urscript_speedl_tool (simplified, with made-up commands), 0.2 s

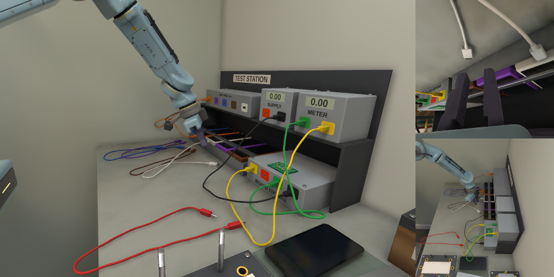R -9 202 661, 42 91 -2, 3 0 100, 20. Base. Camera 275, 1 28 96, 100 -2 0

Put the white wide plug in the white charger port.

speedl(in_tool([-0.006, -0.064, 0.052, 0.26, 0.00, 0.59]), a=5)
rq_move(185)
set_base([0.000, 0.000, 0.00])
